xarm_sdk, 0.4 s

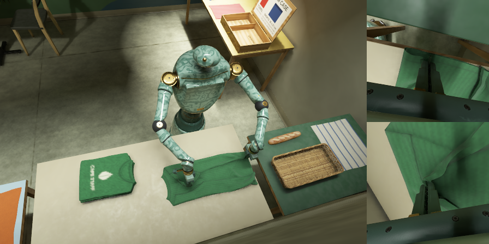R 674 -242 856, 44 -2 -90, -90 0 -44, 3. L 580 252 837, 0 0 -100, 100 -1 0, 2. Base. Camera 988 -478 2293, -48 20 -86, 26 96 8
right.set_servo_cartesian([674.2, -241.8, 856.3, -153.6, -0.9, -90.2])
right.set_gripper_position(23)
left.set_servo_cartesian([580.5, 252.2, 837.5, 179.7, -0.2, 89.7])
left.set_gripper_position(19)
base.move(0.0, 0.0, 0.0)

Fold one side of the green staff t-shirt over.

right.set_servo_cartesian([694.2, -243.4, 843.1, -149.7, -0.7, -89.9])
right.set_gripper_position(9)
left.set_servo_cartesian([586.8, 252.0, 831.8, 179.7, -0.2, 89.7])
left.set_gripper_position(1)
base.move(-0.2, 0.2, 0.0)
